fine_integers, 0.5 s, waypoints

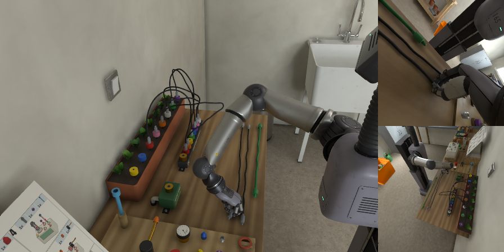R 376 -35 13, 1 3 -100, -99 15 0, 6, tips 13 30 104, 20 47 106, 6 49 105, -8 34 53. Base. Camera 327 625 808, 22 -80 -56, -97 -23 -5
37564,-3534,1252,-20314,23615,335,592,1293,2971,10415,2040,4748,10551,628,4898,10523,-831,3369,5265,0,0,0

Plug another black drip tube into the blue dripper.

37892,-3553,2593,-20188,23654,227,0,1492,5057,9541,1720,3576,10085,503,3812,10006,-830,3371,4954,5,-2,-2
